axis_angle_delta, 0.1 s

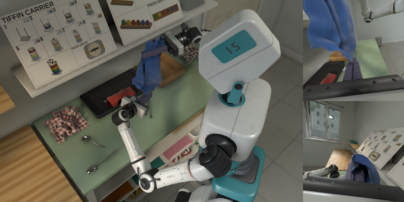R 485 -81 1208, 61 79 -10, 79 -61 2, 3. L 467 -89 947, -9 -95 -30, -99 12 -10, 2. Base. Camera 51 764 1942, 29 -61 -74, -90 -43 0

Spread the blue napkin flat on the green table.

right position: -0.1 -0.1 -0.2; rotation: 0.33 0.94 0.00 0.7; gripper: 0.0
left position: 0.1 0.4 0.3; gripper: 0.3
base: 0.0 0.0 0.0
